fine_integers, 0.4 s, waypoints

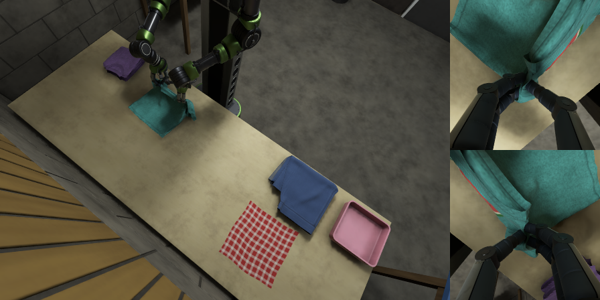R 333 -87 90, 15 0 -99, 85 -52 13, 0, tips 0 -7 146, 12 7 147, -12 6 147. L 336 75 91, 16 0 -99, -86 -49 -14, 0, tips 0 9 146, 12 -7 148, -12 -5 148. Base. Camera 781 592 1113, -33 -15 -93, -60 79 8
33279,-8702,9047,26625,15044,2055,0,0,-675,14608,1151,675,14737,-1152,580,14683,33566,7476,9113,-26340,15475,-2054,0,0,868,14598,1151,-656,14791,-1152,-545,14756,0,0,0

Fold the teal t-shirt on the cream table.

33315,-8654,5061,27300,15424,213,0,0,1931,13022,1152,-1461,13596,-1152,-1394,13656,33619,7396,5105,-27030,15869,-160,1,0,-1837,13101,1152,1615,13613,-1152,1538,13636,-1,-5,2
